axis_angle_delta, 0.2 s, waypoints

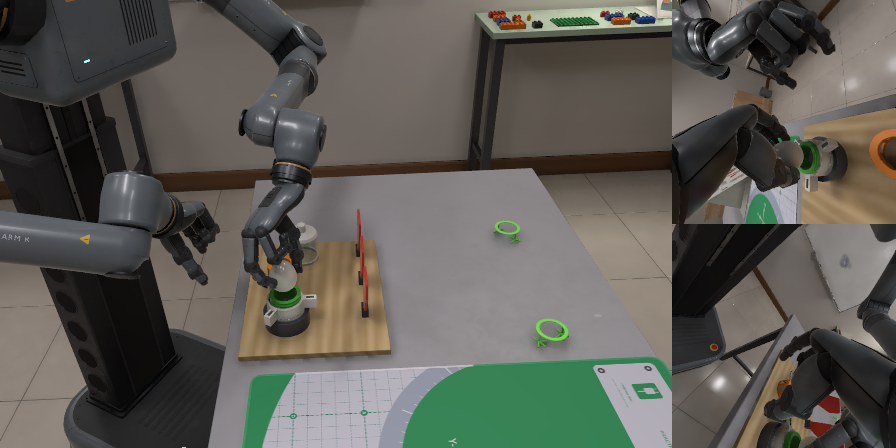R 330 -118 867, 27 22 -94, -53 85 5, 44, tips 17 5 123, 27 87 125, 6 44 75, -13 40 66. L 462 -90 865, 40 -19 -90, 36 93 -4, 39, tips 17 -19 124, 26 -74 125, 6 -74 124, -13 -41 62. Camera 888 -680 1426, -40 73 -55, 89 46 -4

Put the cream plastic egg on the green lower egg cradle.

right position: 0.0 0.0 0.0; thumb: 0.0 0.0 0.0; index: 0.1 0.0 0.0; middle: 0.0 0.0 0.0; ring: 0.0 0.0 0.0
left position: 0.0 0.1 -0.7; rotation: -0.92 -0.40 0.00 0.5; gripper: 2.4; thumb: 0.0 -0.6 -0.1; index: 0.0 0.5 -0.1; middle: 0.0 0.2 -0.1; ring: 0.0 0.0 -0.3
